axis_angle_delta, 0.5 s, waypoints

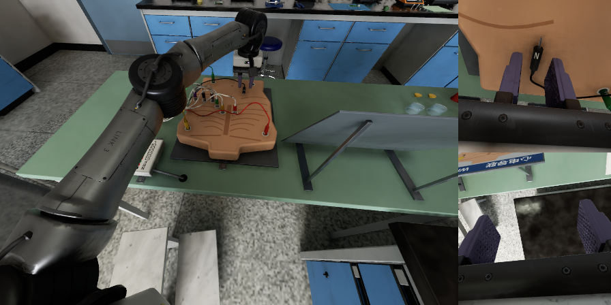R 585 -398 400, 37 21 -91, 50 -87 0, 94. L 718 290 94, 0 0 -100, -46 89 0, 30. Camera 220 39 428, 47 31 -83, 55 -84 0

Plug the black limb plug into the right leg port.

right position: 0.0 0.1 0.0; rotation: 0.99 0.16 0.02 0.1
left position: 0.4 0.6 -2.2; rotation: 0.88 0.35 -0.32 0.5
